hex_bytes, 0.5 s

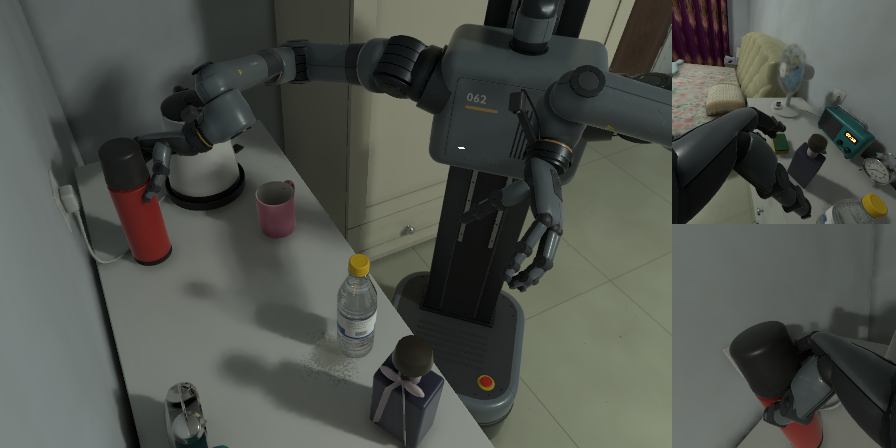R -369 631 758, -47 58 -66, -81 0 58, 67, tips 17 5 124, 27 87 125, 6 88 125, -16 84 121. L 215 538 519, -70 67 -24, -35 -3 94, 96, tips 17 13 122, 29 -105 124, 6 -107 125, -18 -107 121. Camera 809, 0 69 72, 100 0 0

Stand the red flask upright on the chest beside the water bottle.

88D7127258BB80E7927AA8188EF7B47F375B7DB80078A7E98047C4800800800800800800800000800800800800800800800800800800800800
